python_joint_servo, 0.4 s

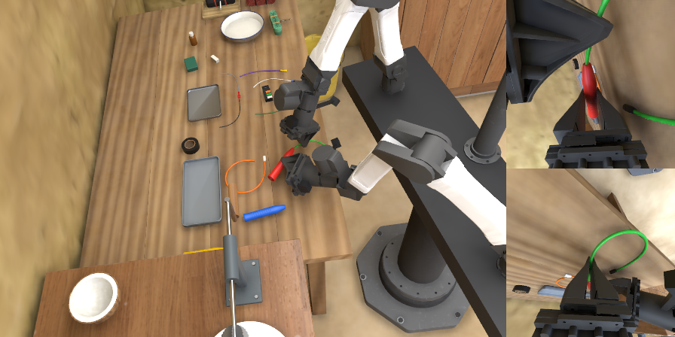R joints 8 12 139 5 82 -11, 357 -241 30, 37 19 -91, -36 93 5, 3. L joints 52 57 103 -50 101 91, 433 -188 45, 72 -60 -35, -24 26 -94, 21. Camera 575 541 1088, -4 -58 -81, -95 26 -14
right.servo_j([0.147, 0.214, 2.430, 0.090, 1.438, -0.188])
right.gripper.move(0.003)
left.servo_j([0.901, 0.999, 1.801, -0.866, 1.763, 1.597])
left.gripper.move(0.021)

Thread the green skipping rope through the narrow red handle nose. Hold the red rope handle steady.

right.servo_j([0.154, 0.336, 2.201, 0.316, 1.404, -0.324])
right.gripper.move(0.026)
left.gripper.move(0.011)
